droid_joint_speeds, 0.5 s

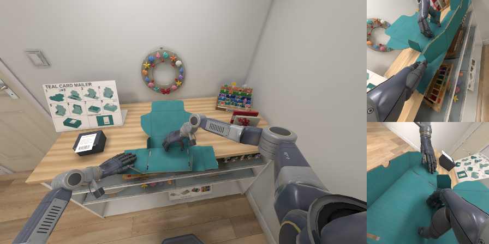R joints 26 74 -96 64 109 -51 -54, 544 -28 838, 0 3 -100, 16 99 3, 66, tips 13 7 124, 21 88 126, 4 87 125, -12 88 122, -27 89 109. L joints 87 41 -93 96 66 -54 -42, 465 253 797, 14 -5 -99, -74 66 -14, 28, tips 56 -104 74, 27 -143 97, 6 -152 104, -17 -145 97, -40 -123 85. Torso joints 562. Base. Camera 111 -12 1431, 74 -11 -67, -15 -99 0

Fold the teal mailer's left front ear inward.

[0.00, 0.00, 0.00, 0.01, 0.00, 0.00, 0.00, 0.34, 0.003, -0.001, 0.001, 0.000, 0.000, 0.000, 0.000, 0.000, 0.000, 0.000, 0.000, 0.000, 0.000, 0.000, 0.000, 0.01, 0.18, 0.14, 0.06, 0.20, -0.13, 0.00, 0.75, 0.000, 0.000, 0.000, 0.000, 0.000, 0.000, -0.002, 0.001, 0.002, 0.000, 0.000, 0.000, 0.000, 0.000, 0.000, 0.002, 0.000, 0.000, 0.000]
